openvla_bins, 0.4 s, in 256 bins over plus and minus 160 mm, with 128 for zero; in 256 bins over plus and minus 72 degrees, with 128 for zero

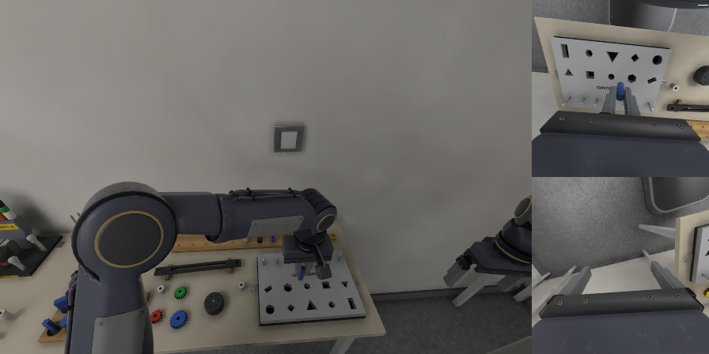R 496 248 510, 0 80 60, -99 -6 8, 110. L 95 244 568, 0 80 60, -100 4 -6, 14. Base. Camera 658, 0 -80 -60

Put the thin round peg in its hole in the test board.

128 128 128 128 128 128 255 145 150 148 128 128 128 0 128 128 128
